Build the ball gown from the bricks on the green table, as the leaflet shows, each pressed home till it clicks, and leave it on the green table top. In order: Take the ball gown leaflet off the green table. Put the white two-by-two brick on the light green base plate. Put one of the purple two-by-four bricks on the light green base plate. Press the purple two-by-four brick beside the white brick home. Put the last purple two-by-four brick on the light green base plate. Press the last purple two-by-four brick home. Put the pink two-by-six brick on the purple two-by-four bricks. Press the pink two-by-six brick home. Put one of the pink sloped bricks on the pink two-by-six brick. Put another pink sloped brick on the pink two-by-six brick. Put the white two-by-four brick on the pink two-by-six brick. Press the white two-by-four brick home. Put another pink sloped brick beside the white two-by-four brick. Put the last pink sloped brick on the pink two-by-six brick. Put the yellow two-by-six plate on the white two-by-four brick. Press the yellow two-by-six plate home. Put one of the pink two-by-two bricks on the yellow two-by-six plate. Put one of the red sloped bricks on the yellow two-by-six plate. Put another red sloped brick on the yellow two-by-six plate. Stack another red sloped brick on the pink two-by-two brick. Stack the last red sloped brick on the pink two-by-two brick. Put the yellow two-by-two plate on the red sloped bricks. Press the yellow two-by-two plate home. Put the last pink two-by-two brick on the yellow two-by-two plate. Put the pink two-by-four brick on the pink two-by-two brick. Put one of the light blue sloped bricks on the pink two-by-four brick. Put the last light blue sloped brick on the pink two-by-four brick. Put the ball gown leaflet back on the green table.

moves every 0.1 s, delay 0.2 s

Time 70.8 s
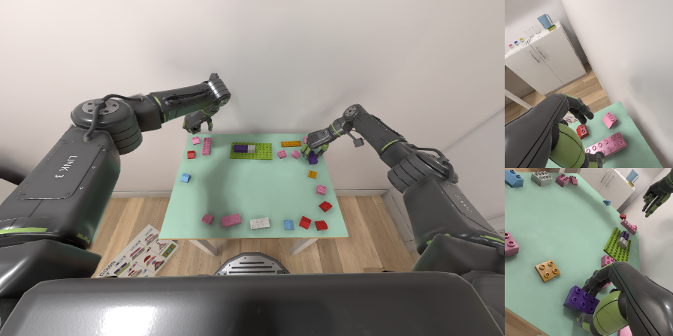C555 R564644367500600500400500492026t515525624i523566625m507567625r490540562l479539556e594580301 L446621384499598521600500506054t515487624i524419625m506418625r490460566l479461559e431557313 E499555

hold
Rr500501497l500501498
hold
hold
R493484500500505500500r499501499l500501498
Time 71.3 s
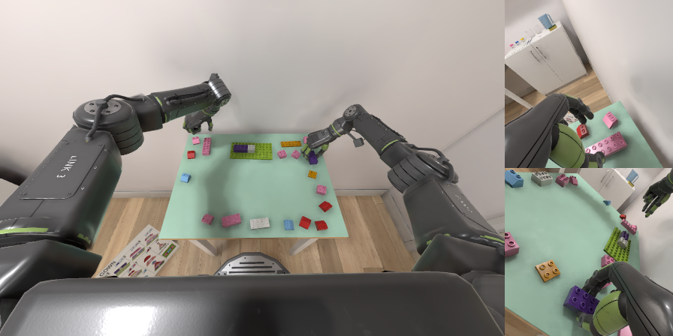C555 R564644367500600500400500493026t515525624i524566625m507566625r490540558l479540553e594580301 L446621384498598521600500506054t515487624i524419625m506418625r490460566l479461559e431557313 E499555

R486471502500511500500
R476473505501523500500 L499498498
R466482506501533500500t503525492r500501499l500501499
R461490507500537501500e511500491
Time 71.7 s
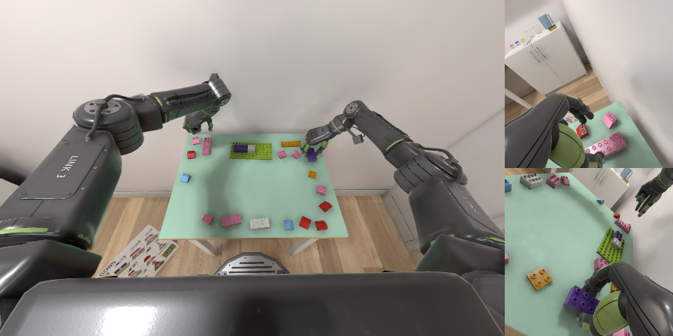C555 R560637368500600500400500505026t515525624i524566625m507566625r490541557l478541551e600579297 L446621384498598521600500506054t515487624i524419625m506418625r490460566l479461559e431557313 E499555

R462496507500537501500e504498498
R463499507500536500500e497500502
R463500507500535501500e488511504
R462500506501535501500e479522505
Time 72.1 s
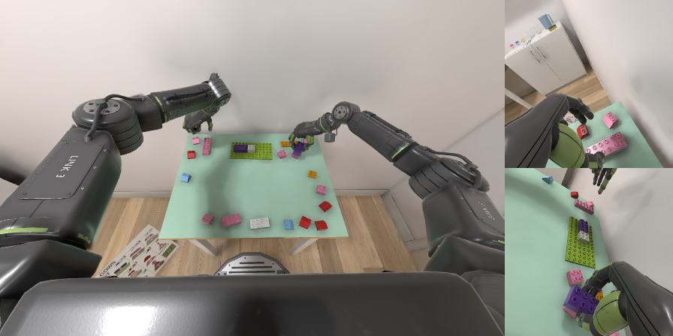C555 R544634371500600499417500556026t515525624i524566625m507566625r490542556l478542551e602578295 L446621384498598521600500506054t515487624i524419625m506418625r490460566l479461559e431557313 E499555

R462500506501536500500e471523509
R461499508501538500500
R460501508501539500500
R464506506502535500500
